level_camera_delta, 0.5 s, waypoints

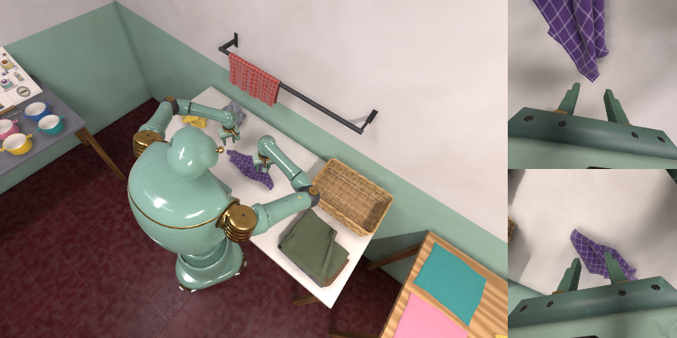R 109 1095 655, 0 100 1, -99 0 -17, 43. L -77 1179 882, -1 100 0, -92 -1 -40, 45. Base. Camera 1288, 5 86 51, 100 -6 0

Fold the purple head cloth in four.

R500500500 L503566499499559500497 B500500500
